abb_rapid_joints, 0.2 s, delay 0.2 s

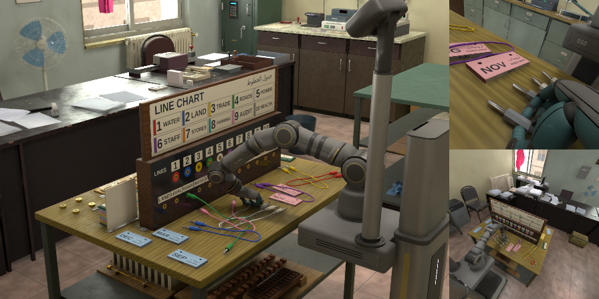R joints -8 66 8 64 147 -91 19, 490 -14 0, 15 -47 -87, -95 -30 0, 5, tips 14 26 90, 15 50 92, 6 37 62. Torso joints 552. Base. Camera -736 1706 942, 59 -74 -32, -79 -62 -1
MoveAbsJ [-8.1,66.0,8.5,64.1,147.1,-91.3,18.8], vmax, fine, tool0;
g_MoveTo 5.1;
Set_thumb [14.4,25.6,90.3];
Set_index [15.2,49.6,91.5];
Set_middle [5.6,36.9,62.3];
Set_torso [552.1];
Set_base [0.0,0.0,0.0];

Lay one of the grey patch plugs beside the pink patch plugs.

MoveAbsJ [-8.3,65.9,8.5,63.5,146.8,-92.0,18.2], vmax, fine, tool0;
g_MoveTo 0.0;
Set_thumb [18.5,51.6,72.9];
Set_index [21.3,26.3,71.8];
Set_middle [5.6,37.0,58.5];
